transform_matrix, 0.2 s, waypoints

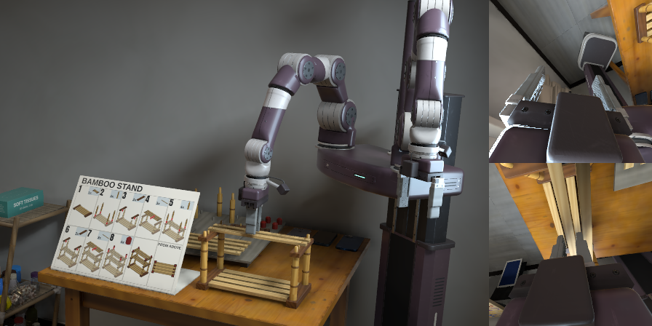R 426 -44 183, 2 -2 -100, -74 -68 0, 23. L 194 354 332, 1 1 -100, 1 -100 -1, 94. Base. Camera 1201 1410 695, -44 -87 -19, -89 44 5
right matrix: 0.677 -0.736 0.021 0.426 -0.736 -0.677 -0.015 -0.044 0.025 -0.005 -1.000 0.183; gripper: 0.023
left matrix: 1.000 0.008 0.005 0.194 0.008 -1.000 0.006 0.354 0.005 -0.006 -1.000 0.332; gripper: 0.094
base: 0.000 0.000 0.000

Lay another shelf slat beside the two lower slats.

right matrix: 0.677 -0.736 0.020 0.426 -0.736 -0.677 -0.016 -0.057 0.025 -0.004 -1.000 0.204; gripper: 0.027
left matrix: 1.000 0.008 0.006 0.194 0.008 -1.000 0.006 0.354 0.006 -0.006 -1.000 0.332
